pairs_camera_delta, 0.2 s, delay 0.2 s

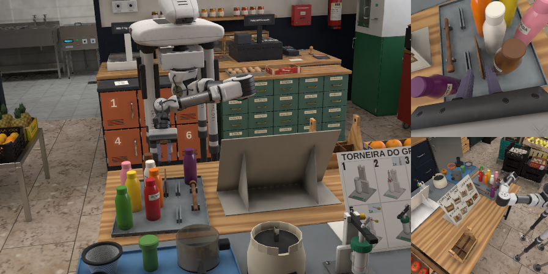R -160 86 1799, 8 93 -36, -100 6 -6, 25. Base. Camera 776, -4 -94 -33

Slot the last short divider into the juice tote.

position x=+1 y=+16 z=+5 rotation rx=+0.0 ry=+0.0 rz=+0.1 | base forward=+0 left=+0 turn_left=+0.0
